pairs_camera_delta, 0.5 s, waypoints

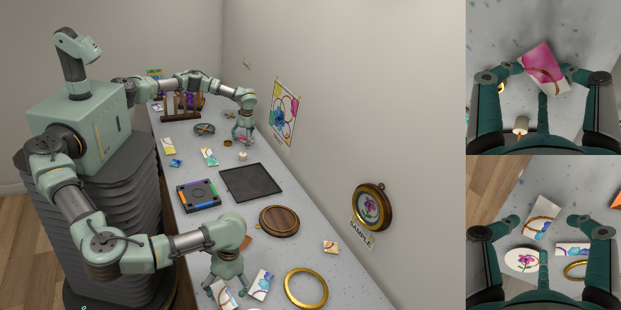R -21 375 880, -6 81 58, 85 -27 46, 84, tips 0 -50 147, 43 25 147, -43 25 147. L 59 -81 1591, -6 81 58, 67 -40 62, 65, tips 0 39 146, 37 -22 146, -34 -21 146. Base. Camera 876, 6 -81 -59

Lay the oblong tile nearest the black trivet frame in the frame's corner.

R: position x=+0 y=-1 z=+1 rotation rx=-0.1 ry=+0.0 rz=+0.0 grip=+1 thumb thumb_x=+0 thumb_y=+0 thumb_z=+0 index index_x=+0 index_y=+0 index_z=+0 middle middle_x=+0 middle_y=+0 middle_z=+0 | L: position x=+2 y=-18 z=-15 rotation rx=+0.2 ry=+0.3 rz=+0.4 grip=-17 thumb thumb_x=+0 thumb_y=-8 thumb_z=-2 index index_x=-8 index_y=+6 index_z=-1 middle middle_x=+4 middle_y=+4 middle_z=-1 | base forward=-1 left=+0 turn_left=+0.0
